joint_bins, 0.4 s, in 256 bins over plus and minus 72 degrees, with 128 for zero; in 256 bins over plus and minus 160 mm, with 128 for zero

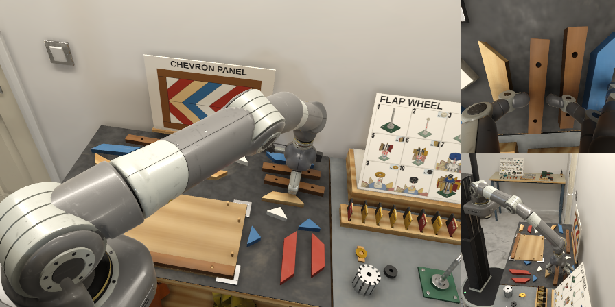R joints 26 86 22 44 -44 62 -31, 755 -217 871, 2 0 -100, 99 12 2, 28, tips 0 -27 158, 30 125 157, 0 25 160, -30 124 157. Torso joints 974. Base. Camera -117 -325 1794, 68 26 -69, 38 -92 3

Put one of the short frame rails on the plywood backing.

128 129 128 127 128 128 128 48 128 128 128 128 128 128 128 128 128 128 128 128 128 128 128 128
